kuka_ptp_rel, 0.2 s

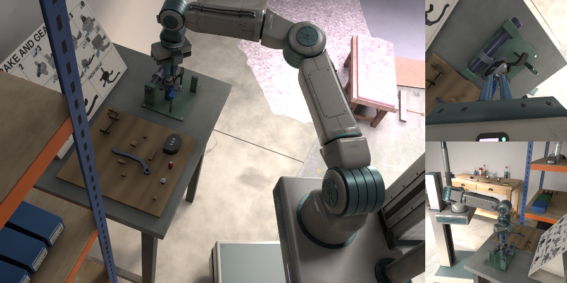R joints 81 71 77 72 -68 84 -131, 484 -468 975, 0 -1 -100, -89 -47 0, 12. Torso joints 556. Base. Camera 512 424 1861, -14 -58 -80, -99 4 14

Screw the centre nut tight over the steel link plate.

PTP_REL {A1 0.07, A2 0.12, A3 -0.20, A4 0.30, A5 -0.08, A6 -0.33, A7 0.15}
GRIP(0.0)
